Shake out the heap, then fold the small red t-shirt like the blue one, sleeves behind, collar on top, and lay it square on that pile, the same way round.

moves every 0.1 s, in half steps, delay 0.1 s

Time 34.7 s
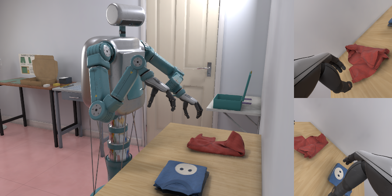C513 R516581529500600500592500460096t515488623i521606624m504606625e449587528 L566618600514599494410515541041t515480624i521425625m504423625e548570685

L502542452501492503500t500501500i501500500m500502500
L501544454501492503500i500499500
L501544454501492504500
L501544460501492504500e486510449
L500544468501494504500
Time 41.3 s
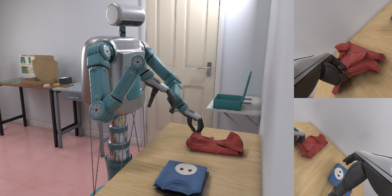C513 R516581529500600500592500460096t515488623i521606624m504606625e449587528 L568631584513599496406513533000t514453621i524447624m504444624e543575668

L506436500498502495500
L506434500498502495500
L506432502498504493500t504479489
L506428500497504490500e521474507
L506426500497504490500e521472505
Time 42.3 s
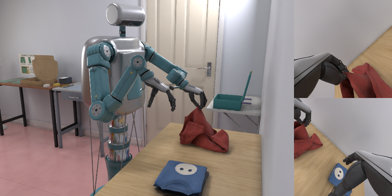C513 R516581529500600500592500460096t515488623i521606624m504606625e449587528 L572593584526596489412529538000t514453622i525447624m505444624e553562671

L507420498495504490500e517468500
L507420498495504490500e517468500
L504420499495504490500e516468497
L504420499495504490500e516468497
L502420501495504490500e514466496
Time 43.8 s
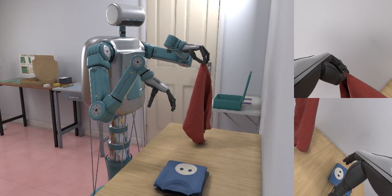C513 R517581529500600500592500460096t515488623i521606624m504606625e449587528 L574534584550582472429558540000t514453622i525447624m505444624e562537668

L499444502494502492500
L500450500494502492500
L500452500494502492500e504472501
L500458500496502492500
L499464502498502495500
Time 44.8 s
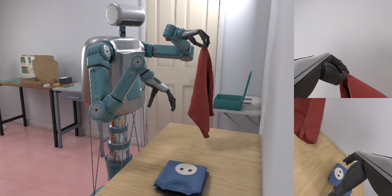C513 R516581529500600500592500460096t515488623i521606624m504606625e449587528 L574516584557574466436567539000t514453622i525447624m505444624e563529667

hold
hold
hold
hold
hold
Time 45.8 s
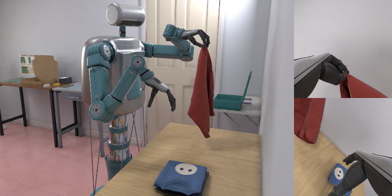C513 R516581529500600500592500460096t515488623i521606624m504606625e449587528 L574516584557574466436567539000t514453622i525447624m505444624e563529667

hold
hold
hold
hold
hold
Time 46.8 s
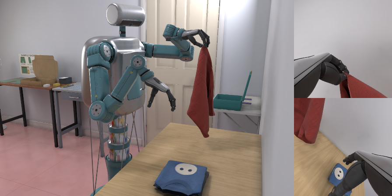C513 R516581529500600500592500460096t515488623i521606624m504606625e449587528 L574516584557574466436567539000t514453622i525447624m505444624e563529667

hold
hold
hold
hold
hold
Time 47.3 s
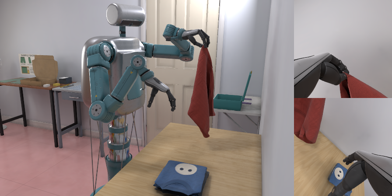C513 R516581529500600500592500460096t515488623i521606624m504606625e449587528 L574516584557574466436567539000t514453622i525447624m505444624e563529667

hold
hold
hold
hold
hold
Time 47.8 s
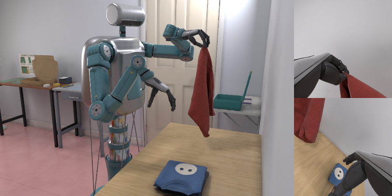C513 R516581529500600500592500460096t515488623i521606624m504606625e449587528 L574516584557574466436567539000t514453622i525447624m505444624e563529667

hold
R503502503499498497500t500502500i500499500m500499500e491498497 L504498501501496504500
R508502507498494493500t500507502i500495501m500497500e484498492 L508498503502490507500
R510502508499490491500t500504501i500497501m500496500 L512494502501484509500
R512504508499490489500i500497501m500498500 L514494503501480511500
R513504511498490489500t500502501i500497501 L516494503502480513500
R514504513498488487500t500508501i500494501m500499500 L515494505502478513500
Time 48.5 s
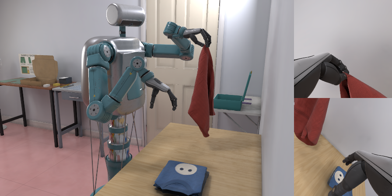C513 R519582531507600499594493466095t515493624i521601625m504603625e445588528 L577515584555579473427561531000t514453622i525447624m505444624e562526662

R516504514498486487500t500503500i500497500m500495500 L517492506502476513500
R517506512496486486500t500506501i500497500m500497500 L520492505504474514500e493464477
R519506513496486486500t500497499i500501499 L520492503503474516500e495444490
R518506515497486484500t500499499i500497499m500495500 L520492505503474516500e494424500
R518506515497486484500t500498499 L521492505503474516500e490424499
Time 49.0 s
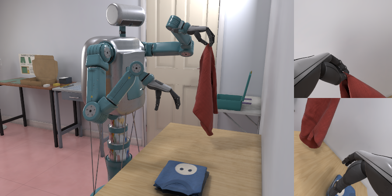C513 R524583534519598498596481478086t515498626i521597626m504600625e439590531 L581514586548587486415550515000t514453622i525447624m505444624e561515657

R518506515497486484500t500502499i500495500m500495500 L521490505503474516500e485430499
R519504513498486487500t500504500i500496500m500495500 L520490505501474515500e482438490
R516506514498486487500t500506500i500494500m500495500 L521492507501474515500m500508497e481446487
R514506513496486486500m500495500 L519494506501476515500e481454487
R515506512498486487500t500504500i500496500m500495500 L520492505501478515500e481464481
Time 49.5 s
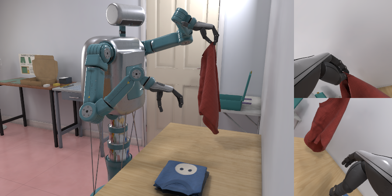C513 R529584538532595499594468491074t515501625i521589625m504591625e434591534 L586512588537593499407537494000t514453622i525447625m505444624e556499655

R516504510498488487500t500503500m500495500 L518492504502478513500e481470481
R514504509498490489500t500503500i500497500m500495500 L516494503502480511500e481474481
R512504508499492491500t500504500 L513494505501484509500e484478484
R510504508498492493500 L509496503502488507500e487486487
Rt500504500 L508498503501492504500e492492491
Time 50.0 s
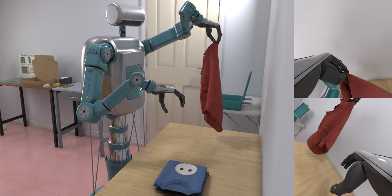C513 R533585541541591500591459500064t515506625i521585625m504585625e432591535 L590511590526596505406527478000t514453622i525447625m504444624e552493651

R501500503499498497500t500504500i500496500m500498500
Rt500501500i500499500m499500500
R500500500t500503500i500497500m500499500
Rt499500500i500502500m500501500
hold
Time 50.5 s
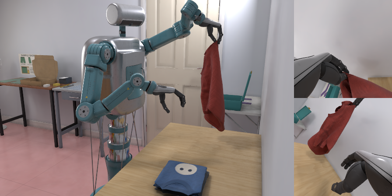C513 R534585541543590500590457502058t515510625i521582625m504584625e431591535 L591510590525597506406526476000t514453622i525447625m504444624e552493650

Rt500499500 L498532499e506504508
L499598497e514512522
L500622500e515514518
L501578503e508508513
L499486502e487468502
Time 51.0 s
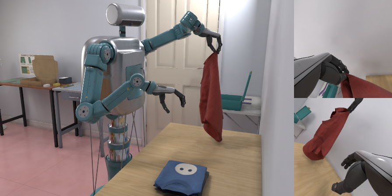C513 R534585541542591501591458502060t515510625i521584625m504584625e431591535 L591528590525597507406526476000t514453622i525447625m504444624e554495654

L498386499e453416495
L498352499e443412489
L496408501
L500512500
L504614499
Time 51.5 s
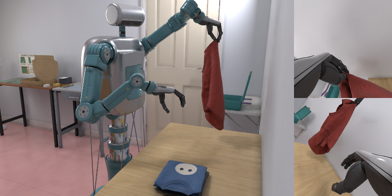C513 R533585541543590501590457502060t515510625i521584625m504584625e431591535 L590508590525597506406526476000t514453622i525447625m504444624e546482653

L502644501e540556512
L499590502
L498486499
L498384499
L498356499
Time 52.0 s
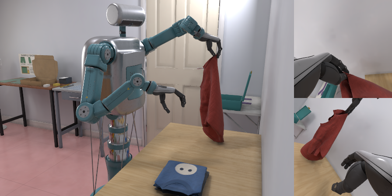C513 R534585541542591500590458502060t515510625i521584625m504584625e431591535 L591524590525597506406526476000t514453622i525447625m504444624e549486654

L497412501
L500488500
L504540499e509510505
L502550501e513512506
L498530499
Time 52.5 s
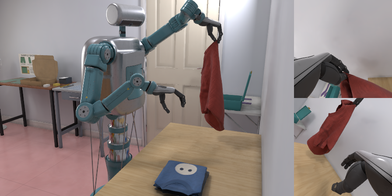C513 R534585541542591501591458502060t515510625i521584625m504584625e431591535 L591513590525597506406526476000t514453622i525447625m504444624e548484653

L498508499
L500502500
hold
hold
hold
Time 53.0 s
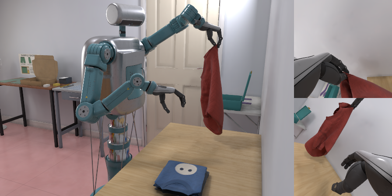C513 R534585541542591500590458502060t515510625i521584625m504584625e431591535 L591515590525597506406526476000t514453622i525447625m504444624e548484653

hold
hold
hold
hold
hold
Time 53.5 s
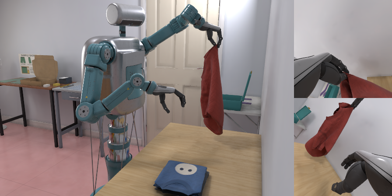C513 R534585541543591500590457502060t515510625i521584625m504584625e431591535 L590515590525597506406526476000t514453622i525447625m504444624e548484653

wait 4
R503498510496496501500
R506496519489492501500i500499500
R508496526485490499500
R509496530485490501500
R510496533483488500500m500499500
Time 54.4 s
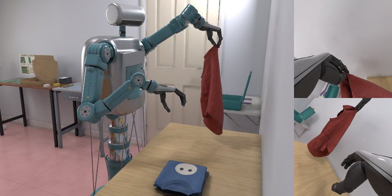C513 R535585545543590496590458510060t515510625i521584625m504584625e434591535 L591515590525597506406526476000t514453622i525447625m504444624e548484653

R512496534481488500500m500499500
R513494536478486501500t500504500i500497500
R514494539478486501500t500501500i500499500
R516496539477484500500t500503500i500497500m500498500
R515496541477484500500t500500499i500500501m500499500
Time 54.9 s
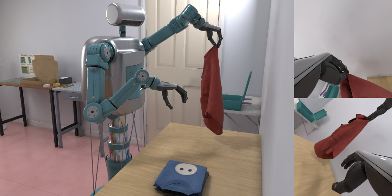C513 R538583554543589484588462528057t515511625i521582625m504583625e442591534 L590515590525597506406526476000t514453622i525447625m504444624e548484653

R515496543477482500500i500501500
R517496544477482500500t500499500i500501500
R517496544474482502500
R518496546472482501500t500500501i500499500m500499500
R518496546472482501500t500501500
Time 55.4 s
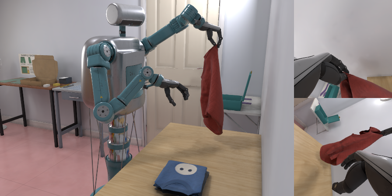C513 R542582565546584471582472550057t515511624i521582625m504582625e454590536 L590515590525597506406526476000t514453622i525447625m504444624e548484653

R518498546474482502500
R519498544475482500500t500505500i500497500m500499500
R519500544475482500500t500501500i500499500
R517500544475482493500
R517500544479482487500t500498500i500501500
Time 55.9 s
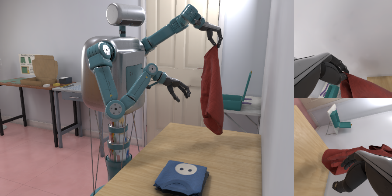C513 R547582576552575459573486567052t515514625i521580625m504581625e465589539 L590515590525597506406526476000t514453622i525447625m504444624e548484653

R517502542481482483500
R521502539481482483500
R521502537480482485500
R522502535482482485500
R521502532484484484500
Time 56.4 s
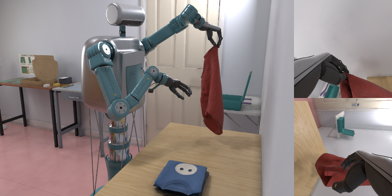C513 R553581586568559457559490580054t515512625i521581625m504581625e467588540 L590515590525597506406526476000t514453622i525447625m504444624e548484653

R521502531484484486500
R519502530484484486500
R520502528486486487500
R517502523487488489500
R516502520487488489500
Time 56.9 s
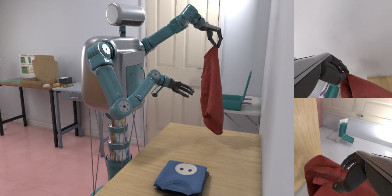C513 R559581594580543459547496588054t515512625i521581625m504581625e470587541 L590515590525597506406526476000t514453622i525447625m504444624e548484653

R514502520489488490500
R513502517490490492500
R509500511
R503500503499498497500
R500500500
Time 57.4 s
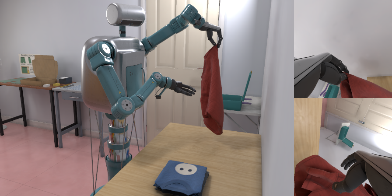C513 R562581599586535462540500592054t515512625i521581625m504581625e472586541 L591515590525597506406526476000t514453622i525447625m504444624e548484653

hold
hold
R507504498
R515506494t500501500
R522508491
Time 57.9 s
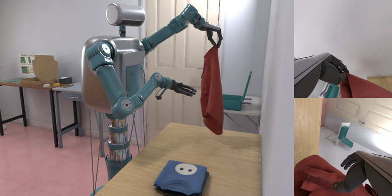C513 R564582598586534463540500592054t515512625i521581625m504581625e472586540 L590515590525597506406526476000t514453622i525447625m504444624e548484653

R525508489
R527510490i500499500m500499500
R527512488
R529512489
R529510489
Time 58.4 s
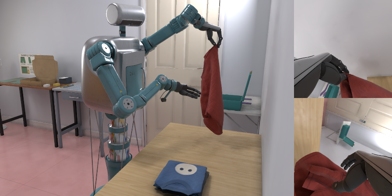C513 R571585595586534463540500592052t515513625i521580625m504580625e474585540 L590515590525597506406526476000t514453622i525447625m504444624e548484653

R529510489t500501500m500499500
R525510489
R522510491
R517508493
R510504497
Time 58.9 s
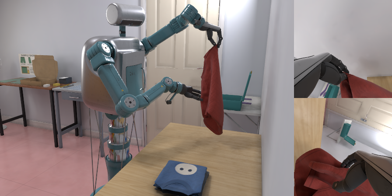C513 R577587593586534463540500592051t515514625i521580625m504579625e477583540 L590515590525597506406526476000t514453622i525447625m504444624e548484653

R503502499499502502500
hold
R500500500500500500500t500503500i500497500m500497500
Rt500504500m500499500
Rt501513498i500492499m500495499
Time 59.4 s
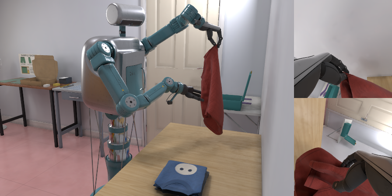C513 R578587593586535462540500592047t515516625i521578625m504578625e477583540 L590515590525597506406526476000t514453622i525447625m504444624e548484653

Rt500502500i500499500m500499500
Rt500509498i500493499m500495499
Rt499498500i500499500m500499500
Rt500504500i500497500m500499500
Rt500510498i500494499m500497499
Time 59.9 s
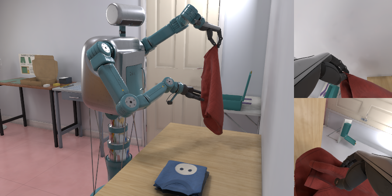C513 R577587593586535462540500592036t515523624i521572625m504574625e477583540 L590515590525597506406526476000t514453622i525447625m504444624e548484653

Rt500500501i500499500m500499500
Rt500508499i500494499m500496500
Rt499497501i500499501m500497501
Rt500499501m500496501
Rt500499500m500501500
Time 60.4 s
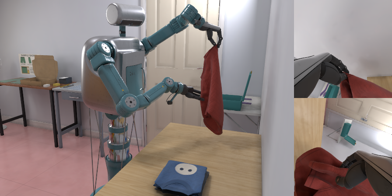C513 R577587593586535462540500592026t515528624i521568625m504570625e477583540 L590515590525597506406526476000t514453622i525447625m504444624e548484653

Rt501511498i500494499m500497499
Rt501517495i500490497m500495498
Rt500500501i500498500m500496500
Rm500497501
Rt500497502i500500501m500500501
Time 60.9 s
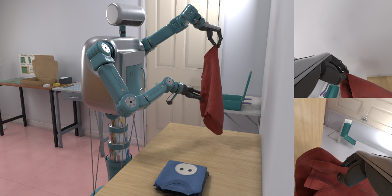C513 R577587593586535462540500592016t516533623i521563625m504566625e477583540 L590515590525597506406526476000t514453622i525447625m504444624e548484653

Rt501514495i500490497m500496498
Rt503526490i499482494m500492497
Rt502524490i499484494m500491497
hold
Ri500486495
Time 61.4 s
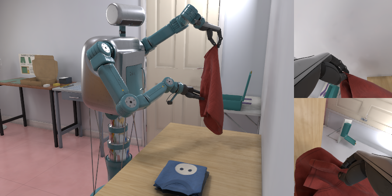C513 R577587593586535462540500592000t515544621i520557624m504558622e477583540 L590515590525597506406526476000t514453622i525447625m504444624e548484653

Rt503518492i500485494m500496499
Ri500484494
Rt503518492m500496499
Ri499483493m500496499
Rt503518492i498483493m501495499
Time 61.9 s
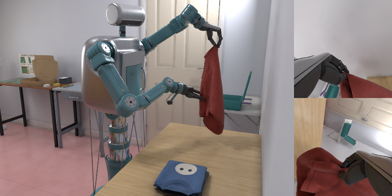C513 R577587593586535462540500592000t515546621i522557625m504557623e477583540 L590515590525597506406526476000t514453622i525447625m504444624e548484653

Rt503518491
Rt503519491i497482493
Rm500494498
Ri499481492
hold
Rt504520490
